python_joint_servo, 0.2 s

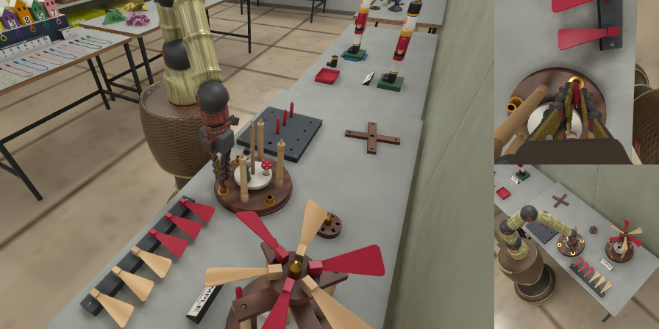R joints 40 6 36 102 -1 36 56, 399 -308 89, -1 0 -100, -100 9 1, 12. Torso joints 194. Base. Camera 814 -846 726, -38 65 -66, 87 48 -3
arm.servo_j([0.692, 0.108, 0.629, 1.785, -0.013, 0.621, 0.980])
arm.gripper.move(0.012)
torso.move(0.194)
base.move(0.000, 0.000, 0.000)

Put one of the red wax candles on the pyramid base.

arm.servo_j([0.693, 0.108, 0.630, 1.786, -0.011, 0.618, 0.977])
arm.gripper.move(0.025)
